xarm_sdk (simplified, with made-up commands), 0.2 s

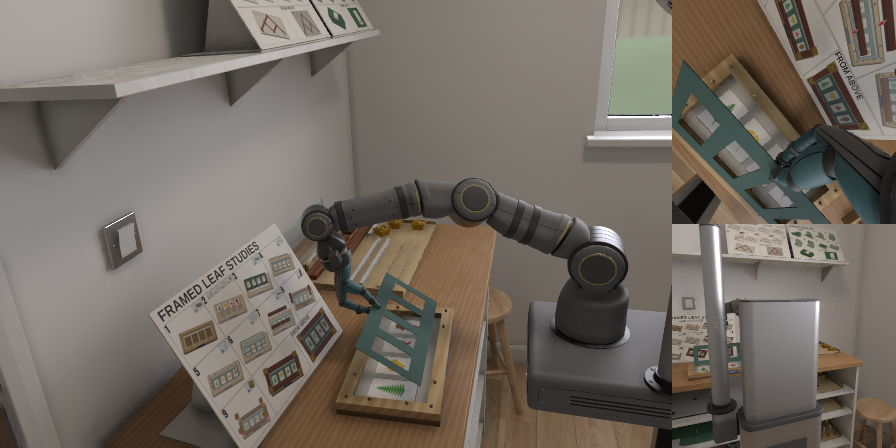R 484 111 125, -86 -11 -50, 50 2 -87, 0, tips 13 35 104, 18 44 105, 4 44 104. Base. Camera 205 1074 702, 32 -88 -36, -95 -31 -7
arm.set_servo_cartesian([483.7, 110.5, 124.7, -119.8, 1.8, 95.9])
arm.set_gripper_position(0)
arm.move_thumb(13.2, 34.7, 104.5)
arm.move_index(17.9, 43.5, 105.5)
arm.move_middle(3.7, 44.3, 104.1)
base.move(0.0, 0.0, 0.0)

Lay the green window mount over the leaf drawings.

arm.set_servo_cartesian([483.8, 109.2, 125.0, -119.8, 1.7, 95.9])
arm.move_thumb(14.8, 51.0, 98.2)
arm.move_index(16.7, 33.4, 101.3)
arm.move_middle(3.9, 39.6, 102.0)
base.move(0.0, 8.3, 0.0)
